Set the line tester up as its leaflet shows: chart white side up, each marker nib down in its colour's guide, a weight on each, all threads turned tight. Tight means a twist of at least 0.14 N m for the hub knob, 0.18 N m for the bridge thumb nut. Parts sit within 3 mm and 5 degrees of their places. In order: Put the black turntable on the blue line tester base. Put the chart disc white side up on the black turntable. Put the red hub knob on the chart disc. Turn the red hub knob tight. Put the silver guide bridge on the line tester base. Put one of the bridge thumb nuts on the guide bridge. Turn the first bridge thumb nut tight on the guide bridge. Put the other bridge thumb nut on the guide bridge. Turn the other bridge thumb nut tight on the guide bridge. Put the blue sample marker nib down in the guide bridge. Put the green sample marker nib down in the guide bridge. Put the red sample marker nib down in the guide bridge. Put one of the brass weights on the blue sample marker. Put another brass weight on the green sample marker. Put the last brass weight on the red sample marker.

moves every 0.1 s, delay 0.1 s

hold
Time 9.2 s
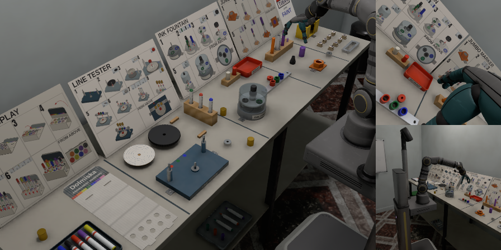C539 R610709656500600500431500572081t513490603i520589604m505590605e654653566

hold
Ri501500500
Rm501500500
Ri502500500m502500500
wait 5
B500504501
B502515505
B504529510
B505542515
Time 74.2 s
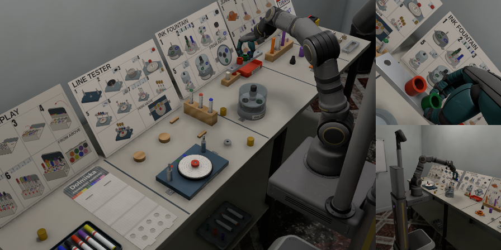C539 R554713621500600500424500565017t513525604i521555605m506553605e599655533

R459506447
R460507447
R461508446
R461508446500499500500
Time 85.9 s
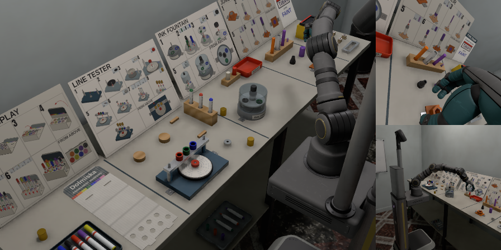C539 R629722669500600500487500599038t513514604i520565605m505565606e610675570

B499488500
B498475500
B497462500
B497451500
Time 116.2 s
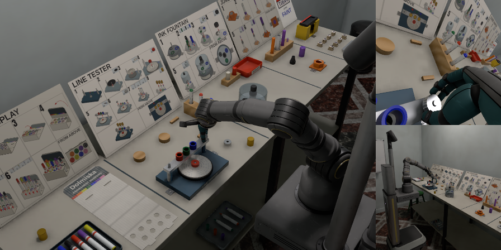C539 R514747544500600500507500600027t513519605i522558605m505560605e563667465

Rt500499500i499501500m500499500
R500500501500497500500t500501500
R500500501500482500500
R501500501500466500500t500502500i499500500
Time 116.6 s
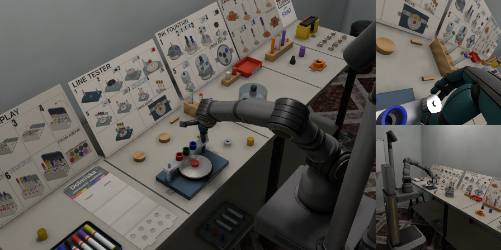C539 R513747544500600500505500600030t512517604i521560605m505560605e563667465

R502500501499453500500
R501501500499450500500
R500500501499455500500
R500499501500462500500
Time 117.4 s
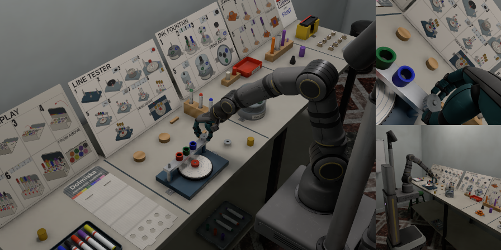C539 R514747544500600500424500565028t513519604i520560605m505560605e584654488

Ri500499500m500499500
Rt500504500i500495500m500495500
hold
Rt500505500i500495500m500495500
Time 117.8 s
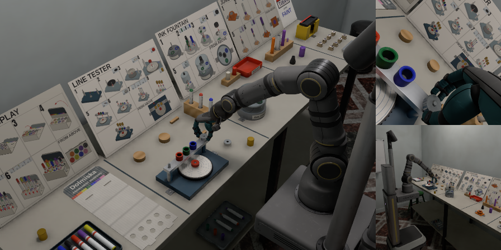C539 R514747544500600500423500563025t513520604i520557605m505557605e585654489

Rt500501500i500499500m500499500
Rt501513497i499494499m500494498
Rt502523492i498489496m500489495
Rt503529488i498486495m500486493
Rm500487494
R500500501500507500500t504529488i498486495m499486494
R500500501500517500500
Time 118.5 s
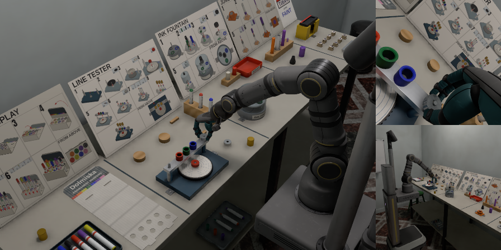C539 R514747544500600500423500564019t512523604i521555605m506555605e585654489

R500500501500526500500
R500500501500530500500
R500500502501531500500e472511465
R500499502501532500500
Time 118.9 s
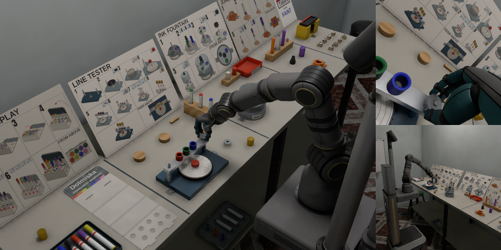C539 R514747544500600499445501584019t511523604i521555605m504555605e580655483

R500499502501532500500
R501499502500532500500
R501499502500532500500
R501499501500532500500t509528488m500485493
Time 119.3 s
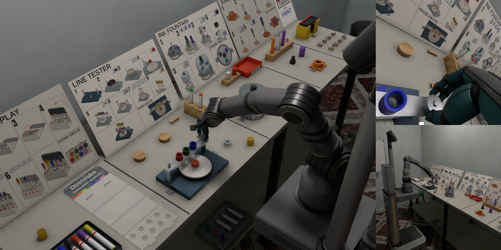C539 R513747544500600500480500598019t508523604i521554605m504556605e570661471

R501499501500525500500
R501499501500514500500t512528488
hold
hold
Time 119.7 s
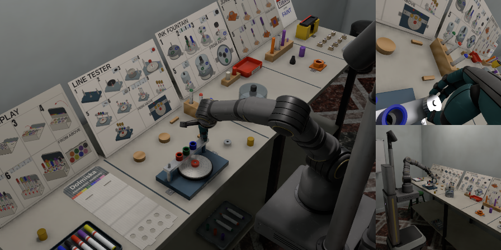C539 R514747544500600500507500600018t506524603i521554605m504555605e563666466

Rt513527489m500487494
Rt507513497i498493498m500493498
Rt499500500i500501500m500501500
Rt500499500
Rt500499500i500502500m500502500
Rt501499500i500502500m500502500
Rt501497500i500503500m500503500
Ri500503500
Ri500501500m500501500
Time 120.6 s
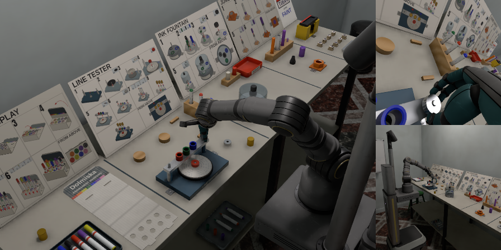C539 R514747544500600500507500600024t506521604i521557605m504558605e563666466

Rt503499500
Rt504500500i499500500m501500500
R500500501500487500500t505500500i499501500
R500500501500467500500m501501500
R501501501499451500500
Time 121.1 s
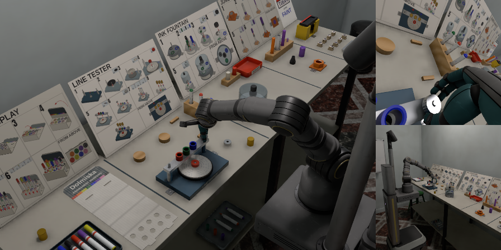C539 R513747544500600500504500600027t510519604i521559605m505559605e564666467

R501501500499446500500t502500500
R501500500500451500500
R500498501501468501500
hold
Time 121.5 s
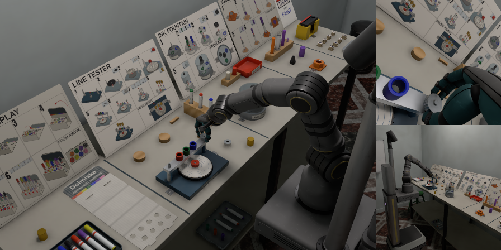C539 R514748544501600499447501585028t512519604i520560605m505560605e577656480

hold
Rt500502500i500497500m500496500
Rt500503500i500496500m500495500
Ri500496500
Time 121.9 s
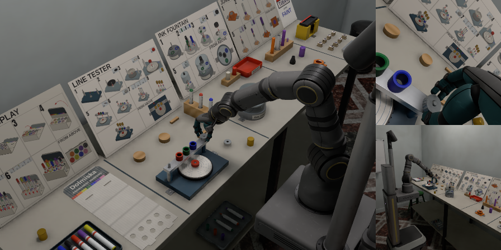C539 R514747544500600500436500577028t513519604i520559605m505559605e581655484

Rt500498500i500496500m500495500
Rt500500501i499500500m500499500
Rt501512498i499495499m500494498
Rt502523493i498490497m500490495
Rt503529489i498486495m500486493
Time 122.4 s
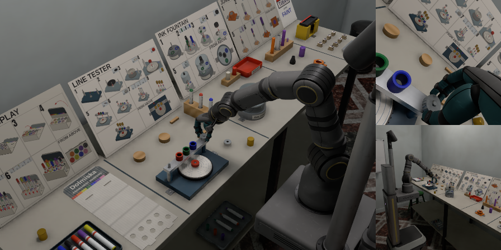C539 R514747544500600500436500577022t513521604i520555605m505555605e581655484

R500500501500503500500t502527490
R500500501499512500500t502527490i498485495m499485494e487505483
R500500501499522500500
R500499500500529500500t501521493i498490497m499488496
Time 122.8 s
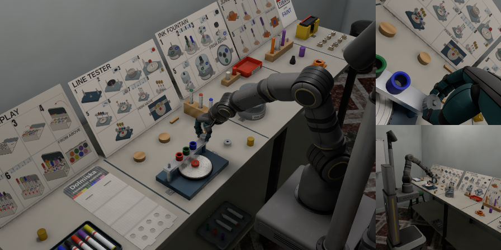C539 R514747544500600499443501582020t513522604i520554605m506555605e579655482

R500499500501531500500t503523492i498489497m499488495
R501499501501532500500t506526490i498488496m499486494
R501499501501532500500t508527490i498487496m499484493e475520476
R501499501500532500500
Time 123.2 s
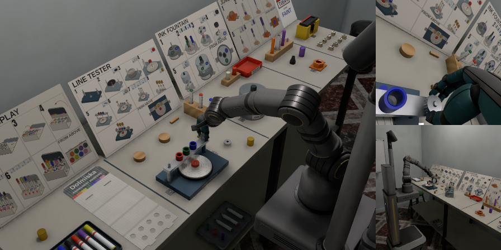C539 R513747544500600500477500597018t507523604i521553605m505555605e570661470

R501499501500528500500t511527490
R502499501500519500500t513527489
hold
Rt516527489i496489495m499483492
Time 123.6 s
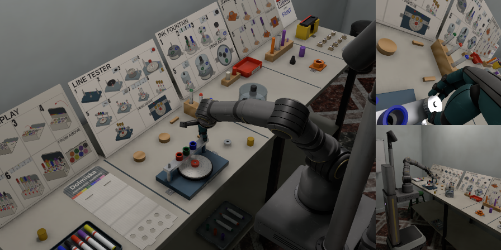C539 R513747544499600500506500600018t505523603i522552605m505556606e563667465

hold
hold
Rt511518494i497492497m500489495
Rt502505499i500498499m500497499
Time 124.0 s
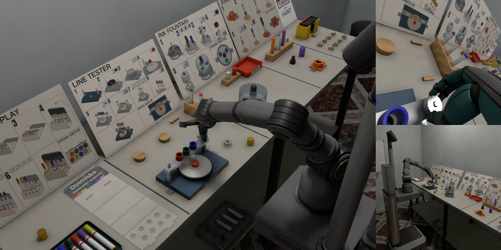C539 R513747544499600500507500600018t506523603i521553605m505556606e562668464

Rt499500500i501500500m500501500
Rt500499500i500501500m500501500
Rt500498500i500501500m500502500
R500500500t500498500i500502500m500502500
Rt502495500i499505500m500505500
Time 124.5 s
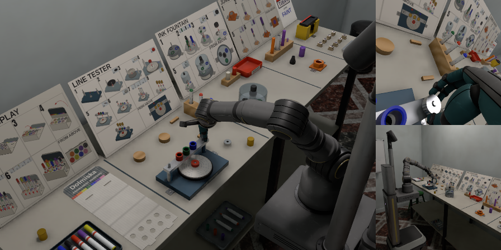C539 R514747544500600500508500600023t505521603i522555605m505558606e562668464

Rt505497500i499506500m500503499
Rt506498500i498504500
Rt505500501
Rt503500501
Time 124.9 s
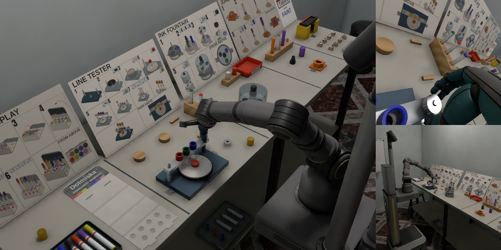C539 R514747544500600500508500600030t509518604i521561605m505561605e562668464

hold
Rt502500500
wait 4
R501500501
hold
hold
R501491501
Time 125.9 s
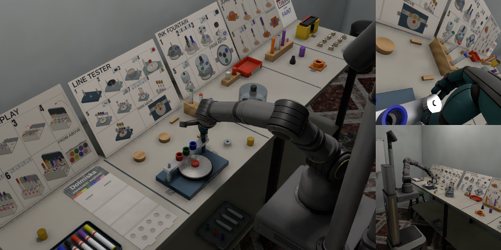C539 R514747544500600500507500600031t513518604i520561605m505561605e562668464

R502483502t500496500i500504500m500503500
R510478507500498500500
R521482514499497499500m500503500
R535493523499495500500
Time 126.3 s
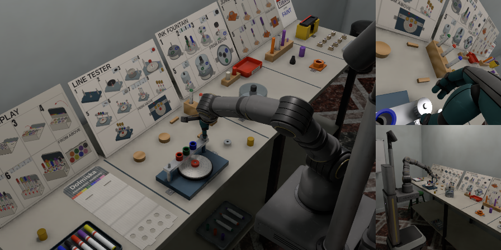C539 R515742545500600500506500600036t513515604i520564605m505564605e565666465

R544507529500494500500
R546522530500493500500
R542532527500493500500
R530536520500494500500
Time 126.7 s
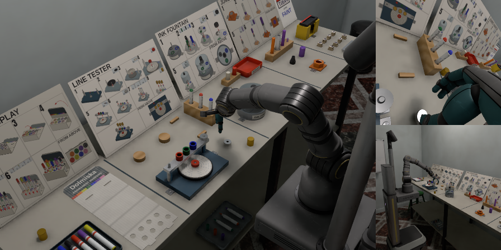C539 R530745555500600500499500600038t513514604i520565605m505565605e571660470

R519534513500496500500
R509525506500497500500
R504515502
R501506501
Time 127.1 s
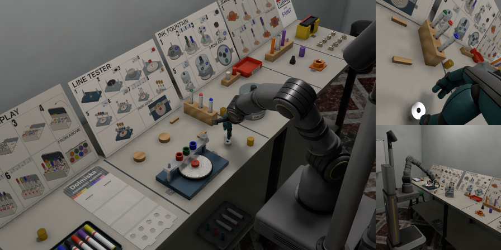C539 R536756559500600499493501600038t513514604i520565605m505565605e568661477

R500502501
hold
hold
hold
R500510500
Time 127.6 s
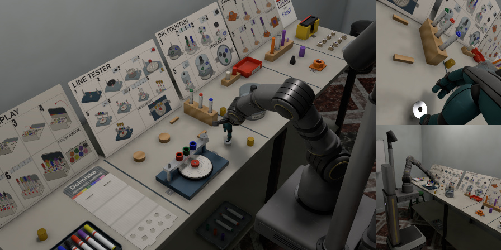C539 R537757559500600500493500600038t513514604i520565605m505565605e567661478

R501519500t500502500i500498500m500498500
R501525501t500504500i500499500m500499500
R501523501t500502500i500499500m500499500
R500517501t500504500i500499500m500499500
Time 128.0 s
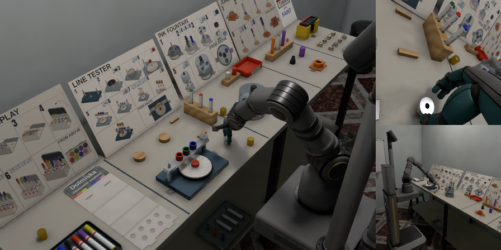C539 R537763559500600500493500600035t513516604i520564605m505563605e564664479

R500510500t500507499i499496500m500496499
Rt500501500i500499500m500499500
Rt500497500
R500500501
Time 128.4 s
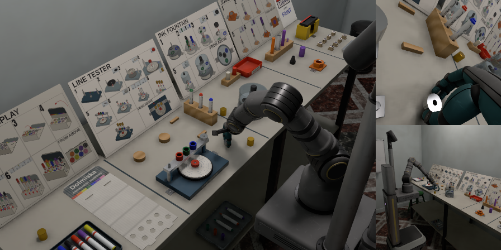C539 R537767559500600500493500600029t513520604i520561605m505561605e561666480

Rt500503500i500496500m500496500
Rt500504500
Rm500496500
Rt500503500i500496500m500496500
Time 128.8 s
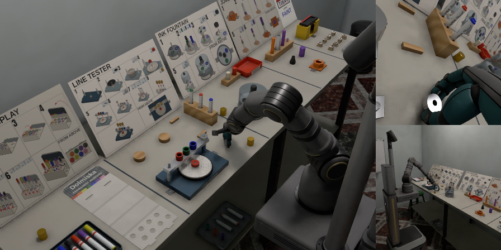C539 R537767559500600500493500600025t513520604i520558605m505558605e561666480

Rt500503500i500496500m500496500
Rt500498500i500496500m500501500
Rt500501500i499500500m500499500
Rt500507498i499498499m500497499
Rt501513497i499497499m500495498
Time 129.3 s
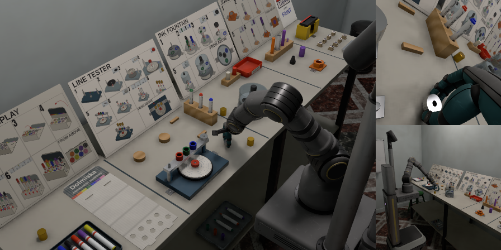C539 R537767559500600500493500600025t513520604i520556605m505557605e561666480

Rt501508498i500498499m500497499
Ri500497500m500497499
Rt500507499i500496499m500496499
Rt500508499
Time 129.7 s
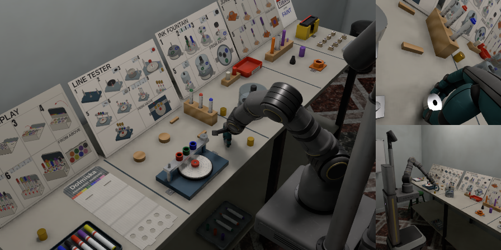C539 R537767559500600500493500600022t513522604i520557605m505557605e561666480

Ri499495499m500495499
Rt501510498
Rt501511497i499495499m500494498
R500497501
R500490501
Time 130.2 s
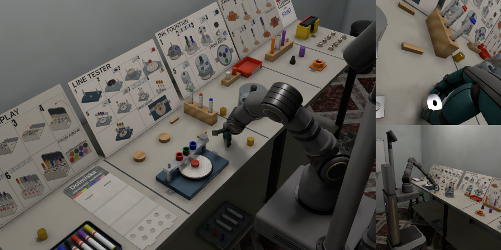C539 R537767559500600500493500600022t513522604i520556605m505556605e561666480

R497480501500493500500t501511497i500494498
R493471502500482500500m500494498
R485466500500470500500t501512497
R479463497500462500500
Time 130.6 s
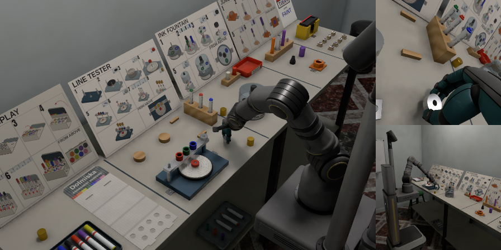C539 R535761559500600500485500599021t513522604i520556605m505556605e566662481

R474462492500459500500m500493498
R471463488500458500500t501513497
R469466485500459500500
R466469480500457501500
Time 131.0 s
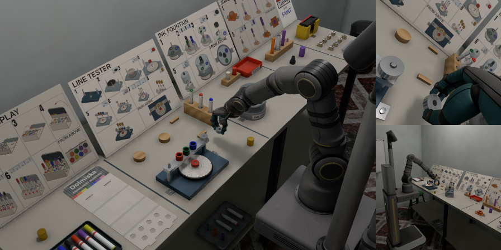C539 R527749557501600500441501581021t513522604i521555605m506556605e585654490

R461472474500453501500
R458476470499450502500
R458480467499449501500e486505511
R459484465498449501500
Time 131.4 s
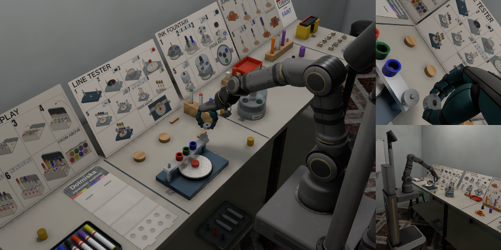C539 R515739548501600501407501538021t513522604i521555605m506556605e589654493

R461487462499449501500
R463491461498449501500
R465494460499449500500
R466498459499449500500
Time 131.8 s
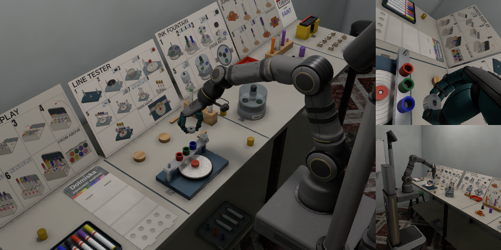C539 R501733536500600501403501477021t513522604i521555605m506556605e582657498

R468501458499449500500
R471505457498450500500
R474510457499451500500
R481515463499456500500
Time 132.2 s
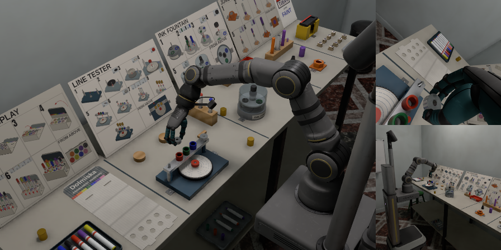C539 R490733520500600501435501424021t513522604i521555605m506556605e570665505

R488519472499464500500t502513496m499493497
R495517483499475500500
R499512491500485500500
R501506497500493501500
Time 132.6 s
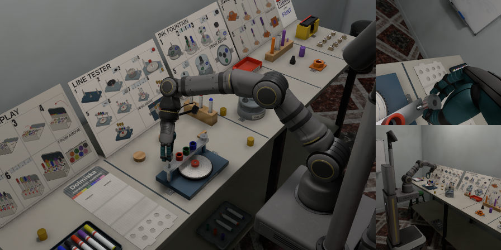C539 R484739509500600500477500403021t513522604i521556605m505556605e558675508

hold
hold
R501499501500500500500
hold
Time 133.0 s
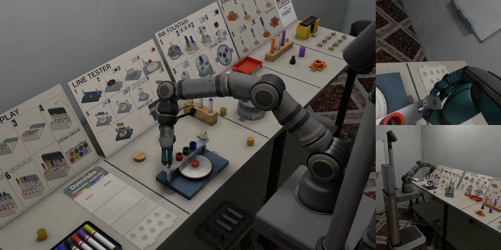C539 R485741508499600500483500401021t514522604i521556605m505556605e557677508

Rt501514497i498493499
R500502501t501515495i498492498m500492497
R500505501
R500506501500505500500t501516495
R500506501500513500500
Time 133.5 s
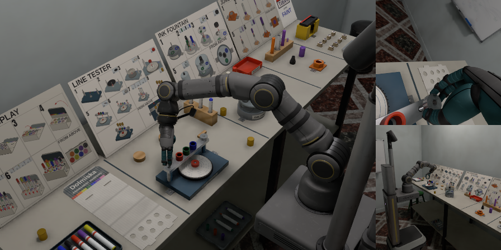C539 R484742509500600500484500401020t514522604i520556605m505555605e557677508

R501505501500519500500
R501506501500522500500
R501505501500523500500
R501505501500523500500
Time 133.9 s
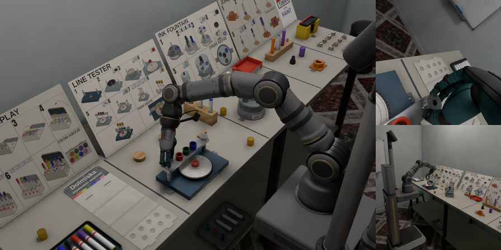C539 R484744509500600500465500406020t514523604i520556605m505555605e560673507

R501505500500523500500
R501505500500523500500
R500503500500533500500e515482483
R500502500500548500500
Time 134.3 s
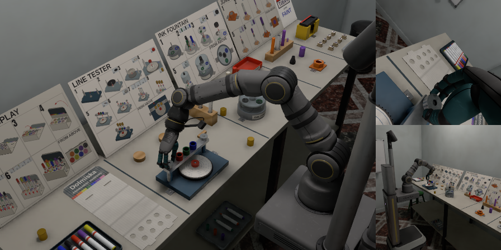C539 R485746509500600500440500420020t514523604i520556605m505555605e564668505

R500501500500560500500
R501501501500564500500
R501501501501560500500
R501501501501552500500
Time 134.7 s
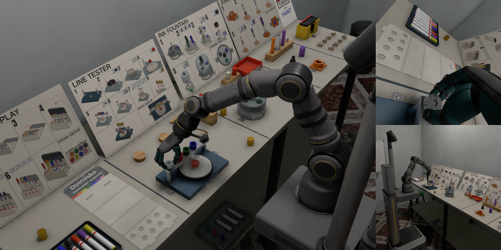C539 R485747508501600500404501473020t513522604i520555605m505555605e572660495

R500501500500546500500
R500501500500544500500
R500501500501545500500e487510444
R500501501501547500500
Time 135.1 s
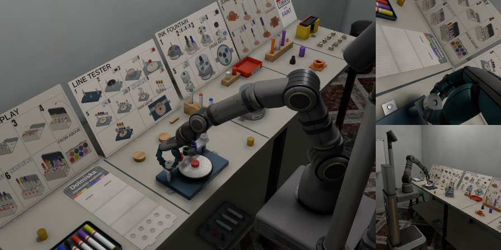C539 R485747508501600499406501533020t513523604i520556605m505555605e573658480

R500500501502552500500
R500500501502559499500
R500499501502564499500
R500499501502567499500
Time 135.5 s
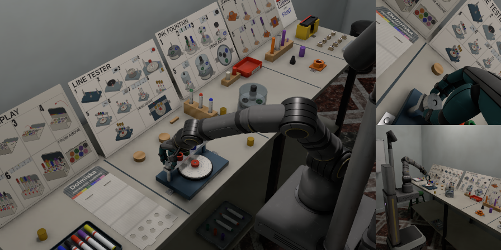C539 R485747508500600498443501582020t513523604i520555605m505555605e567666459

R500500500502553499500
R500500500501531499500
hold
R501500501500503499500
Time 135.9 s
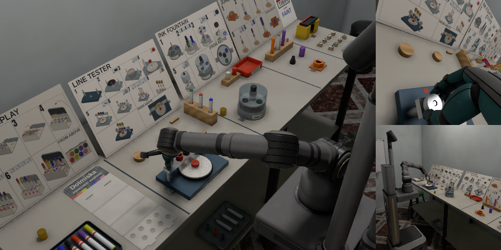C539 R484747508499600500505500600020t512522604i520555605m505556605e556681451

hold
hold
Rt502515496i499493498m500493497
R500500501500502500500t501507498i499497499m500497499
R500500501500500500500t500499500i500501500m500500501
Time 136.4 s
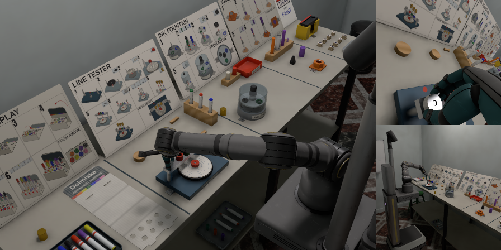C539 R485747508500600500507500600020t512522604i520555605m505555605e555682451

R500500501500485500500m500501500
R501500501500466500500t500499500i500502500m500502500
R501500501500452500500t500499500i500502500m500502499
R501500501500447500500t500497500i500503500m500503500
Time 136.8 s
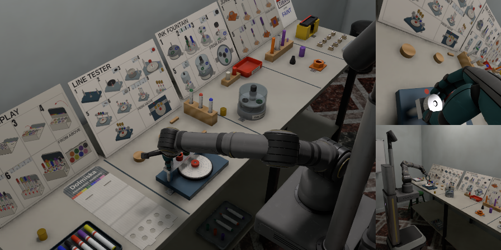C539 R484747508500600500492500600024t512520604i520557605m505557605e558679451

R501500501500446500500t500491500i500508500m500508500
R500500501499449500500t500492500i500508500m500508500
R494498506500465501500
R488497510t500498500
